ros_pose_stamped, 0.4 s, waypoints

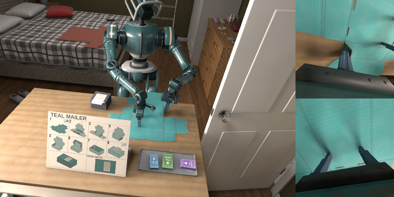R 568 -12 15, 0 0 -100, 99 -13 0, 84. L 499 170 64, -3 -16 -99, -14 -98 16, 0. Base. Camera 1552 -87 973, -78 9 -61, 7 100 7
right_pose: {position: {x: 0.5684, y: -0.0117, z: 0.0147}, orientation: {x: 0.751, y: 0.660, z: 0.000, w: 0.001}}
right_gripper: {position: 0.0839}
left_pose: {position: {x: 0.4985, y: 0.1700, z: 0.0640}, orientation: {x: 0.994, y: -0.071, z: -0.008, w: 0.079}}
left_gripper: {position: 0.0000}
base: {forward: 0.0000, left: 0.0000, turn_left: 0.000}

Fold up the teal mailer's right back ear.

right_pose: {position: {x: 0.5679, y: -0.0120, z: -0.0032}, orientation: {x: 0.753, y: 0.658, z: 0.001, w: 0.000}}
right_gripper: {position: 0.0840}
left_pose: {position: {x: 0.4943, y: 0.1265, z: 0.0247}, orientation: {x: 0.997, y: -0.071, z: -0.007, w: 0.042}}
base: {forward: 0.0000, left: 0.0002, turn_left: 0.001}
